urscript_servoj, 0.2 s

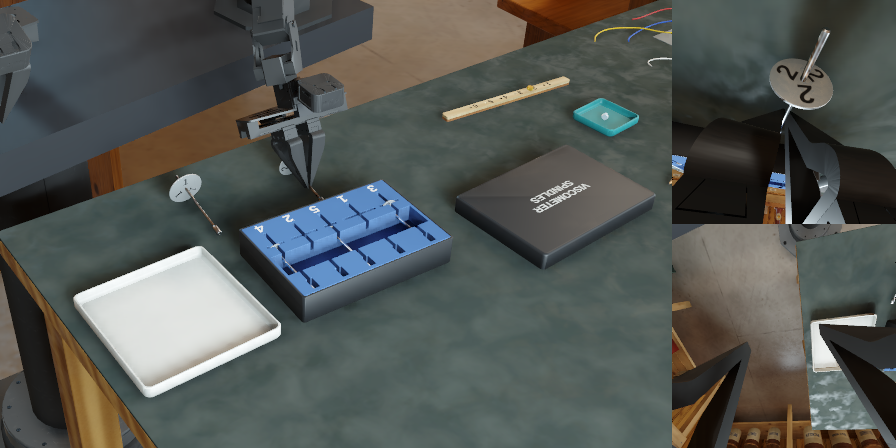R joints 33 12 79 -2 92 35, 406 -251 234, -2 -5 -100, 3 100 -5, 66. L joints 42 32 95 -23 33 48, 478 154 18, 42 -8 -91, 20 98 0, 2. Camera 1256 -595 744, -56 58 -60, 70 71 3
servoj([0.5809, 0.2044, 1.3795, -0.0303, 1.6064, 0.6138]) # right
rq_move(0) # right
servoj([0.7306, 0.5566, 1.6618, -0.4048, 0.5793, 0.8344]) # left
rq_move(247) # left

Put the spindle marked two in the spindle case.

servoj([0.7305, 0.5526, 1.6477, -0.3805, 0.6129, 0.8040]) # left
rq_move(255) # left
